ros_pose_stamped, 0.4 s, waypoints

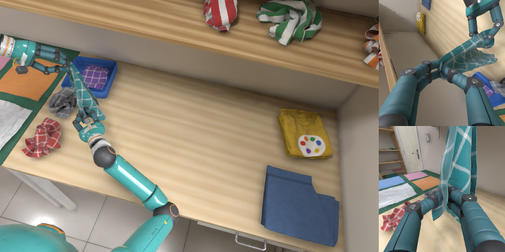R 579 83 998, 68 72 -15, 73 -68 4, 0, tips 0 -4 145, 12 2 146, -12 2 147. L 618 105 1196, 36 -68 -64, -26 59 -77, 0, tips 0 6 142, 12 -9 145, -12 -8 145. Base. Camera 109 -404 1842, 53 8 -84, 25 -97 6
right_pose: {position: {x: 0.5788, y: 0.0833, z: 0.9983}, orientation: {x: -0.689, y: -0.312, z: -0.606, w: 0.245}}
right_gripper: {position: 0.0000}
right_thumb: {thumb_x: 0.0000, thumb_y: -0.0040, thumb_z: 0.1454}
right_index: {index_x: 0.0115, index_y: 0.0020, index_z: 0.1465}
right_middle: {middle_x: -0.0115, middle_y: 0.0023, middle_z: 0.1472}
left_pose: {position: {x: 0.6175, y: 0.1054, z: 1.1960}, orientation: {x: -0.199, y: 0.883, z: -0.410, w: 0.110}}
left_gripper: {position: 0.0000}
left_thumb: {thumb_x: 0.0000, thumb_y: 0.0062, thumb_z: 0.1423}
left_index: {index_x: 0.0115, index_y: -0.0089, index_z: 0.1452}
left_middle: {middle_x: -0.0115, middle_y: -0.0083, middle_z: 0.1452}
base: {forward: 0.0000, left: 0.0000, turn_left: 0.000}

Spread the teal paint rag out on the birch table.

right_pose: {position: {x: 0.5710, y: 0.0643, z: 1.0053}, orientation: {x: -0.692, y: -0.341, z: -0.596, w: 0.223}}
right_thumb: {thumb_x: 0.0000, thumb_y: 0.0252, thumb_z: 0.1253}
right_index: {index_x: 0.0115, index_y: -0.0212, index_z: 0.1323}
right_middle: {middle_x: -0.0115, middle_y: -0.0230, middle_z: 0.1322}
left_pose: {position: {x: 0.6168, y: 0.1123, z: 1.1895}, orientation: {x: -0.189, y: 0.885, z: -0.407, w: 0.124}}
left_thumb: {thumb_x: 0.0000, thumb_y: -0.0157, thumb_z: 0.1292}
left_index: {index_x: 0.0115, index_y: 0.0110, index_z: 0.1350}
left_middle: {middle_x: -0.0115, middle_y: 0.0114, middle_z: 0.1352}
